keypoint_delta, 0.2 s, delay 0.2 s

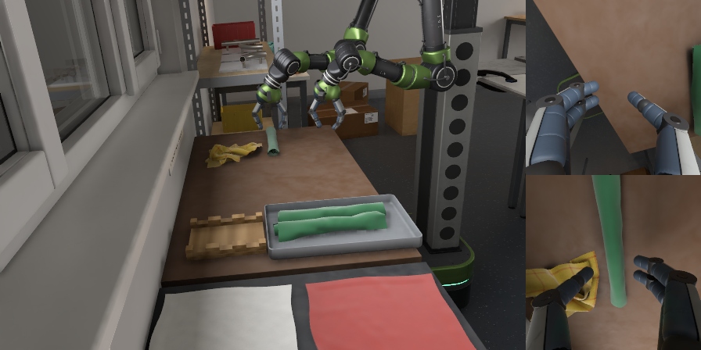R -7 495 1638, -1 100 0, 100 1 1, 56, tips 0 -37 146, 12 36 147, -12 36 147. L 187 468 1512, -1 100 -1, -90 0 44, 40, tips 0 29 145, 12 -28 146, -12 -28 147. Base. Camera 1370, -3 39 92, 100 7 0

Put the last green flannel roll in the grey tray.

R501513499519501500486500501t500512498i500490499m500490499 L500500500496500502504500498t500500499i500500500m500500500 B500500500
